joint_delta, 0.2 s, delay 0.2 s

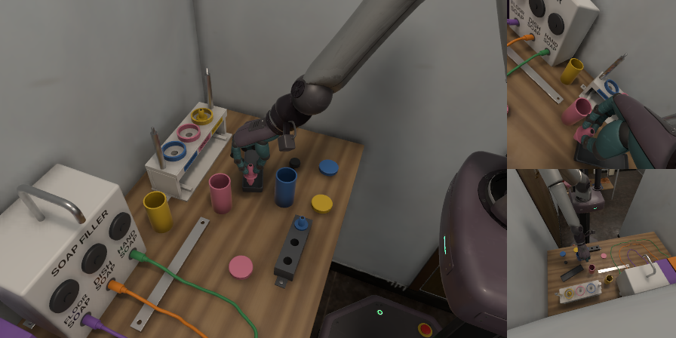R joints 44 52 35 114 20 -11 -60, 531 -63 149, 0 1 -100, 98 18 0, 8, tips 16 33 124, 24 55 125, 6 57 126, -10 43 56, -22 42 51. Torso joints 820. Base. Camera 309 440 735, 27 -63 -73, -92 -39 0

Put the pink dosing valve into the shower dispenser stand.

R380516366256533698530492t500511497i499495498m500494497r500499500l500500500 B500500500
